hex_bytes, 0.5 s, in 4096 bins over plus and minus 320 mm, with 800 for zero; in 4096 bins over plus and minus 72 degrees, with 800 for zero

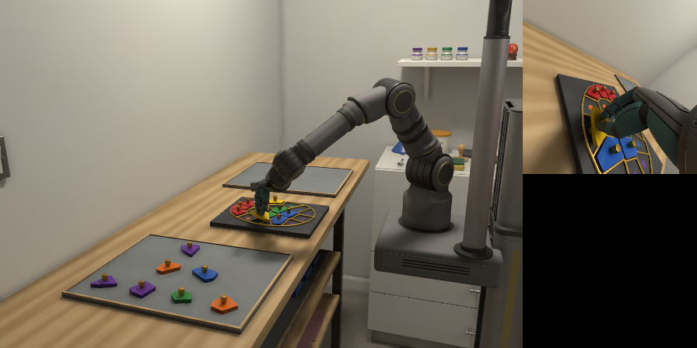R -9 455 1227, -14 97 18, -27 -21 94, 4, tips 13 30 105, 20 46 105, 5 48 106. Base. Camera 512, -1 28 96, 100 2 0

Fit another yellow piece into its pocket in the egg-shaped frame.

7F77DD83981E7CA798FFF800800800800800800800800800800800800
